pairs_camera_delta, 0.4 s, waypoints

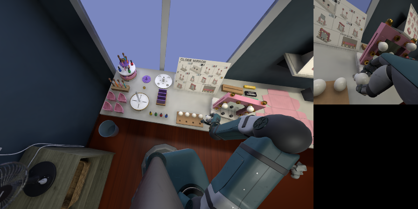R 418 109 834, -4 12 99, 75 -65 11, 28, tips 15 25 124, 24 67 126, 6 68 125. Base. Head 80 67. Camera 913, 0 -39 -92

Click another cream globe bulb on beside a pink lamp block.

position x=+46 y=+1 z=+16 rotation rx=+16.8 ry=-8.0 rz=+35.0 grip=-15 thumb thumb_x=+2 thumb_y=+16 thumb_z=-4 index index_x=-1 index_y=-8 index_z=-2 middle middle_x=+0 middle_y=-8 middle_z=-2 | base forward=+0 left=+0 turn_left=+0.0 | head pan=-0.1 tilt=+0.0
